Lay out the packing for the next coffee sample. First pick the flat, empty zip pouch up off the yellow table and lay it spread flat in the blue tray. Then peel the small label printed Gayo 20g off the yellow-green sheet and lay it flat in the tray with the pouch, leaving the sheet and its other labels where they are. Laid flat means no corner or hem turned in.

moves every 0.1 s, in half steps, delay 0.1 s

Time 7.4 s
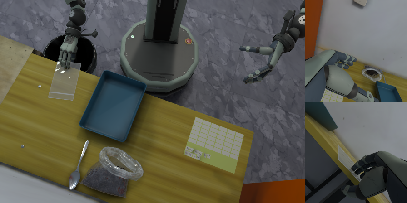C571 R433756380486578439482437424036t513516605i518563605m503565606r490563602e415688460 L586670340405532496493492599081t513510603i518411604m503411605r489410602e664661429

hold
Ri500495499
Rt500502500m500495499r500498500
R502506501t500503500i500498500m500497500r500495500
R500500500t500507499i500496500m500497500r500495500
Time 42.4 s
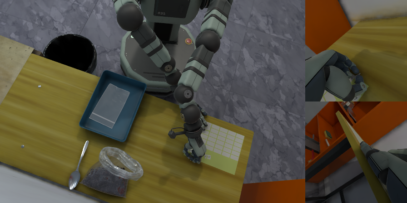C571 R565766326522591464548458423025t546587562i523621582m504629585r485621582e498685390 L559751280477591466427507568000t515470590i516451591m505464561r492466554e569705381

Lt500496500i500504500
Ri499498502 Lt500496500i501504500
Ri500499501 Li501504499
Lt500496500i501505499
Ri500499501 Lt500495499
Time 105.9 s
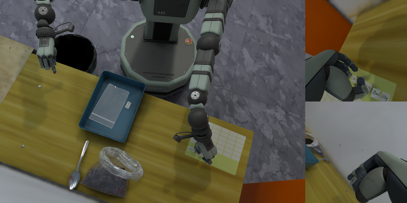C571 R430719353511577438503437422000t518537568i514540604m505537562r492534556e414729461 L569747282496599490435505575008t514476591i515445592m505464562r492466555e572708379

L504504498487472518500
L506504499489476514500
L504502498490482510500
hold
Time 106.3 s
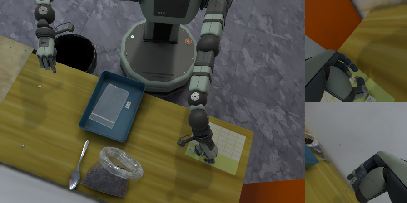C571 R430719353511577438503437422000t518537568i514540604m505537562r492534556e414730460 L570748280487597479421502561008t514476591i515445592m505464562r492466555e572710379

hold
L504498505500500500500
hold
hold
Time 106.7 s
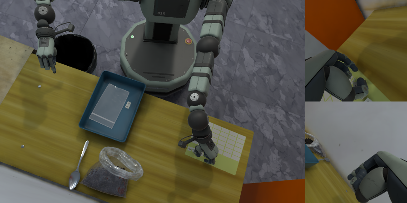C571 R430719353511577438503437422000t518537568i514540604m505537562r492534556e414729460 L570748279486596476418502557008t514476591i515445592m505464562r492466555e572711379

hold
hold
L502498504
hold
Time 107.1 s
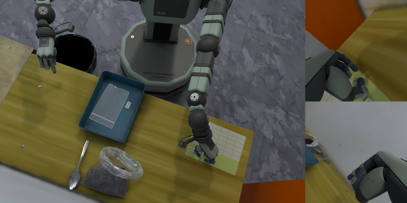C571 R430719353511577438503437422000t518537568i514540604m505537562r492534556e414730460 L570748279486596477418502557008t514476591i515445592m505464562r492466555e572711379

hold
hold
hold
hold
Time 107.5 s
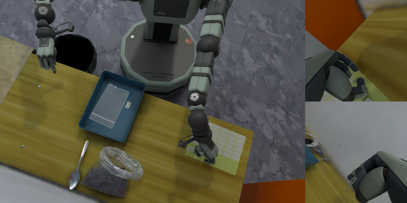C571 R430719353511577438503437422000t518537568i514540604m505537562r492534556e414730460 L570748279486596477418502557008t514476591i515445592m505464562r492466555e572711379

hold
hold
hold
hold
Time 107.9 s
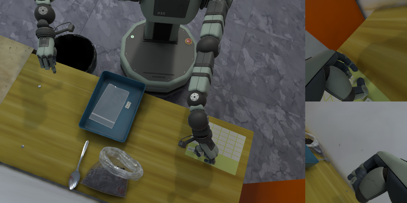C571 R430719353511577438503437422000t518537568i514540604m505537562r492534556e414730460 L570748279486596477418502557008t514476591i515445592m505464562r492466555e572711379

hold
hold
hold
hold
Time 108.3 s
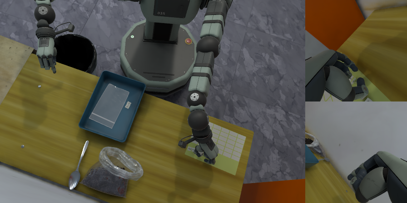C571 R430719353511577438503437422000t518537568i514540604m505537562r492534556e414730460 L570748279486596477418502557008t514476591i515445592m505464562r492466555e572711379

hold
hold
hold
hold
